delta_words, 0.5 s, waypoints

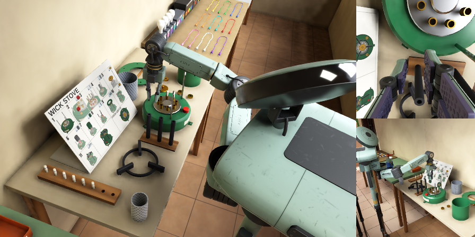R -32 773 986, 0 100 0, 98 0 -21, 22. Base. Camera 959, 7 67 74, 99 -10 0

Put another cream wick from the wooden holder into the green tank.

R left 82 down 12 near 156 tipnear 1 ccw 7 B500500500
